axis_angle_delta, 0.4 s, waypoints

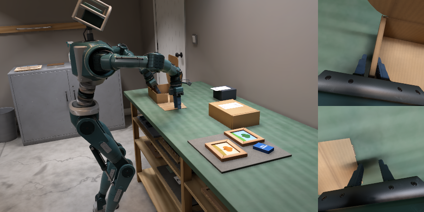R 468 -254 31, 0 -13 -99, -1 -99 13, 42. L 497 176 22, 50 9 -86, -5 -99 -13, 25. Base. Camera -167 -1751 560, 31 90 -30, 94 -34 -5

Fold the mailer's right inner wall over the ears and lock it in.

right position: 0.0 -0.2 -2.0; rotation: -0.09 -0.08 -0.99 3.8
left position: 0.2 0.1 -1.3; rotation: 0.51 -0.69 0.51 1.7; gripper: 2.4
base: 0.0 0.0 0.0
